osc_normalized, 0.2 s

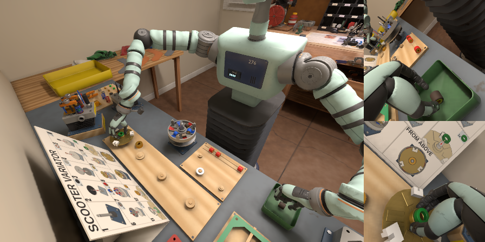R 600 -303 36, 2 0 -100, 100 -8 2, 23, tips 12 20 104, 20 55 105, 5 56 105. L 397 357 28, 0 0 -100, 0 100 0, 15, tips 13 -20 104, 13 -59 105, 6 -36 62. Base. Camera 770 292 580, -52 -54 -66, -70 71 -4

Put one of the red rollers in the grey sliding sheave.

[0.000, 0.000, 0.000, 0.000, 0.000, 0.000, 0.82, 0.000, 0.000, 0.000, 0.000, 0.000, 0.000, 0.000, 0.000, 0.000, -0.003, -0.032, 0.157, 0.000, 0.000, 0.000, 0.61, 0.000, 0.000, 0.000, 0.000, 0.000, 0.000, 0.000, 0.000, 0.000, 0.000, 0.000, 0.000]
